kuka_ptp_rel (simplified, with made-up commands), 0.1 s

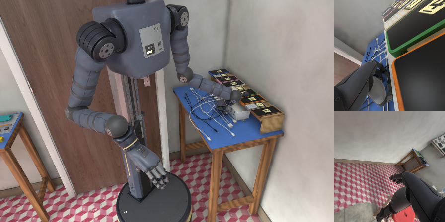R joints -28 13 17 131 29 -71 -14, 341 -301 209, 0 0 -100, 99 17 0, 96, tips 15 -12 123, 21 106 124, 4 106 125, -13 107 122, -28 104 102. L joints -4 12 20 70 -18 -98 133, 234 492 2, -5 5 -100, 89 -44 -7, 9, tips 17 -30 106, 18 -64 108, 7 -43 74, -10 -40 66, -22 -39 60. Torso joints 927. Base. Camera 752 -673 830, -55 64 -54, 78 62 -5

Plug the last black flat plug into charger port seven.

R: PTP_REL {A1 0.06, A2 0.02, A3 0.00, A4 -0.06, A5 0.02, A6 -0.02, A7 0.00}
L: PTP_REL {A1 0.62, A2 -0.18, A3 -0.14, A4 -0.62, A5 -0.24, A6 -0.18, A7 0.45}
L: GRIP(8.8)
